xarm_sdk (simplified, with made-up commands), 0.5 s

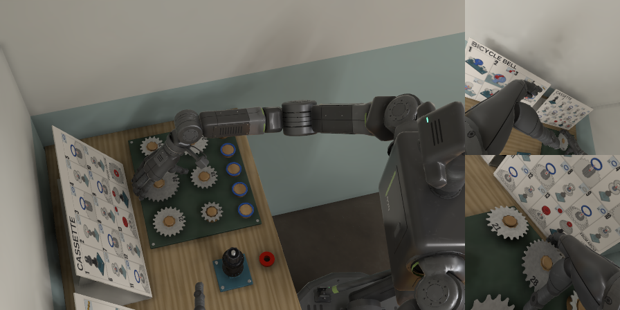R 626 -274 19, -1 -1 -100, 85 53 -2, 96, tips 15 -27 114, 21 120 115, 4 120 117, -13 120 114, -28 115 94. L 554 217 415, 34 -88 -34, -80 -46 39, 96, tips 15 12 123, 21 -106 124, 4 -106 125, -13 -107 122, -28 -104 102. Base. Camera 468 662 1703, -2 -52 -85, -100 2 1
right.set_servo_cartesian([626.0, -274.3, 18.5, -179.0, 0.2, 122.0])
right.set_gripper_position(850)
right.move_thumb(15.3, -27.2, 113.8)
right.move_index(21.0, 120.0, 115.0)
right.move_middle(3.9, 120.1, 116.5)
right.move_ring(-12.6, 120.4, 113.7)
right.move_little(-28.0, 115.2, 94.1)
left.set_servo_cartesian([553.6, 217.1, 414.7, 131.1, -58.8, -15.8])
left.set_gripper_position(850)
left.move_thumb(15.0, 12.0, 123.1)
left.move_index(21.1, -105.6, 124.2)
left.move_middle(4.0, -106.2, 125.3)
left.move_ring(-12.6, -106.9, 121.5)
left.move_little(-28.2, -104.4, 102.2)
base.move(0.0, 0.0, 0.0)

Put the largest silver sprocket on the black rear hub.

right.set_servo_cartesian([626.1, -274.3, 18.6, -179.0, 0.2, 122.0])
right.move_thumb(15.2, -13.1, 122.1)
right.move_index(21.2, 121.0, 114.6)
right.move_middle(3.9, 116.0, 119.3)
right.move_ring(-12.7, 111.7, 119.0)
right.move_little(-28.1, 96.5, 106.1)
left.set_servo_cartesian([553.8, 217.1, 414.5, 131.3, -58.8, -16.0])
base.move(-0.1, 0.2, 0.0)
